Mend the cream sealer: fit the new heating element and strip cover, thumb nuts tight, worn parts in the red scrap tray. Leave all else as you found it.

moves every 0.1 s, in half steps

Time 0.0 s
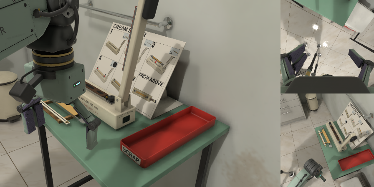C526 R470569348500600500592500461120e433526268

hold
B504502500
B514506500
B527512500
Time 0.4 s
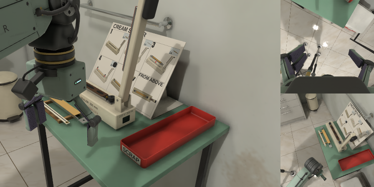C526 R470569352500600500592500461120e433527270

B539517500
B548521500
B552523500
B553524500
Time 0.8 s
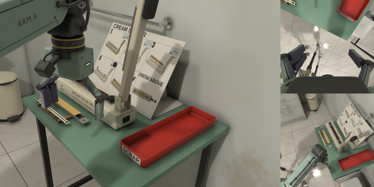C526 R469569375500600500592500461120e433527292

B551523500
B546521500
B537516500
B526511500
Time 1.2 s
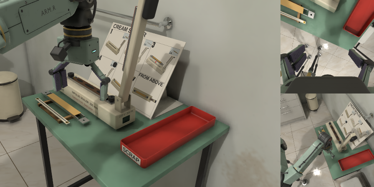C526 R469569396500600500592500461120e432526314

B512505500
hold
hold
R492498520500512500460 B501500500
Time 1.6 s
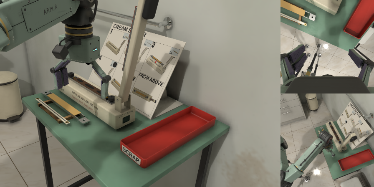C526 R469569398500600500592500460120e432526317

R483496544500528500460
R472492567500542500460e527492544
R466488580500552500460e534496557
R463488592500560500460e539498570
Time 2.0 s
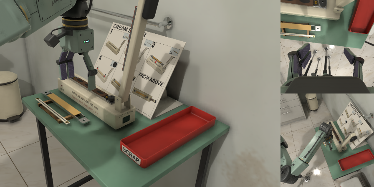C526 R463567414500600500572500431093e437524327

R461488595500562500460e533490573
R462488593503560500460e532496577
R463488592503560500460e527494580
R463490592500560500464e525498584
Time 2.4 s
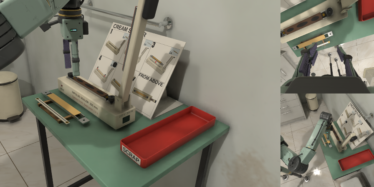C526 R454564435500600500534500406057e444522345

R461490595500562500500e517490587
R460492592503562500500e506480585
R462492590503560500500e506492585
R462494590503558500500e503494588
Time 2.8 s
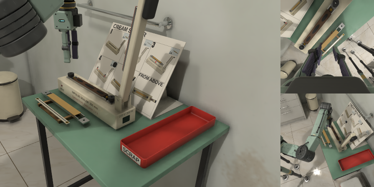C526 R446562455500600500488500401035e447520364

R466498586500554500500e500500585
R475502564500538500500e504514566
R484508540501520499500e504518539
R491508519
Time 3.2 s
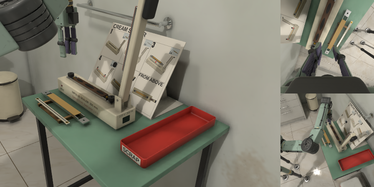C526 R441563467500600499465499406035e447522380

hold
hold
hold
R519504488501514501500
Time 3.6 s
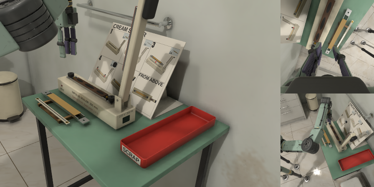C526 R441563468500600500464500407035e447522380

R542510476501530501500
R561520464500544500500
R574528457500554500500e503502453
R582534451500562500500e501500449
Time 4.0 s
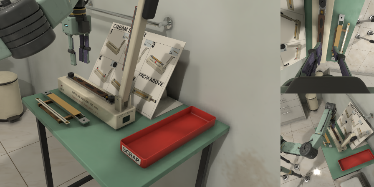C526 R455569459500600500433500426035e448523372

R585536448500564500500
R583538449500564500500
R582540451500564500500
R578540455500562500500e500510467
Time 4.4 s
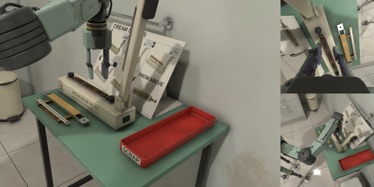C526 R473577448499600501406500466035e449526362

R574542457500556500500e501508476
R556536467500540500500
R533526479499524499500
R515514490
